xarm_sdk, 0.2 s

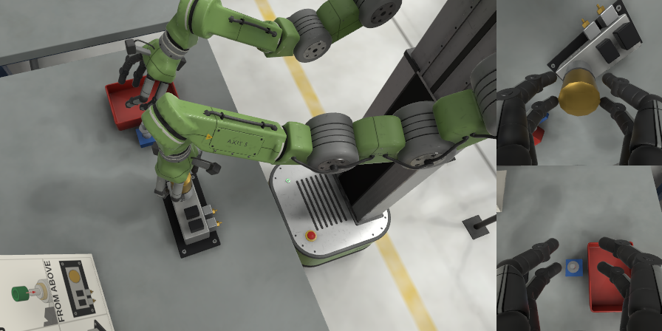R 659 -176 188, 64 1 -77, 2 -100 0, 49, tips 18 -33 147, 18 33 147, -18 33 147, -18 -33 147. L 613 40 132, 0 0 -100, 64 77 0, 56, tips 19 36 146, 18 -36 147, -18 -36 147, -18 36 147. Base. Camera 652 389 966, -21 -37 -91, -94 33 9
right.set_servo_cartesian([659.2, -176.0, 187.5, 179.9, -40.0, 1.4])
right.set_gripper_position(333)
right.move_thumb(18.4, -32.8, 146.8)
right.move_index(18.4, 32.5, 146.9)
right.move_middle(-18.4, 32.5, 146.9)
right.move_ring(-18.4, -33.0, 147.0)
left.set_servo_cartesian([613.4, 39.9, 131.9, 179.7, 0.1, 140.4])
left.set_gripper_position(379)
left.move_thumb(18.5, 36.0, 146.5)
left.move_index(18.4, -36.2, 147.0)
left.move_middle(-18.4, -36.3, 146.7)
left.move_ring(-18.4, 36.3, 146.9)
base.move(0.0, 0.0, 0.0)

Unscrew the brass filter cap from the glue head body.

right.set_servo_cartesian([659.1, -176.0, 187.3, 179.8, -40.0, 1.5])
right.set_gripper_position(334)
right.move_thumb(18.4, -32.6, 146.8)
right.move_index(18.4, 33.4, 147.1)
right.move_middle(-18.4, 33.4, 147.1)
right.move_ring(-18.4, -33.4, 147.1)
left.set_servo_cartesian([613.1, 40.3, 131.4, 179.8, 0.0, 114.2])
left.move_thumb(18.5, 36.4, 146.7)
left.move_index(18.4, -36.6, 146.5)
left.move_middle(-18.4, -36.2, 146.8)
left.move_ring(-18.4, 36.2, 146.9)
